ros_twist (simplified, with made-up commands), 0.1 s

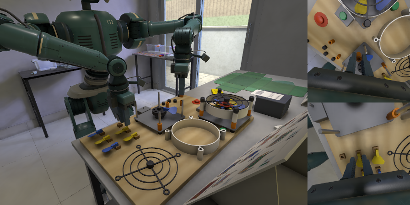R 401 -58 70, -1 5 -100, 100 8 -1, 20. L 457 183 139, 0 0 -100, 62 -79 0, 15. Base. Camera 912 -298 394, -73 54 -42, 61 79 -4

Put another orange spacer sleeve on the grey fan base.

right_twist: {linear: {x: 0.000, y: 0.000, z: 0.000}, angular: {x: 0.00, y: 0.00, z: 0.00}}
right_gripper: {position: 0.020}
left_twist: {linear: {x: 0.042, y: -0.031, z: -0.013}, angular: {x: 0.01, y: 0.02, z: -0.29}}
left_gripper: {position: 0.000}
cmd_vel: {linear: {x: 0.000, y: 0.000}, angular: {z: 0.00}}
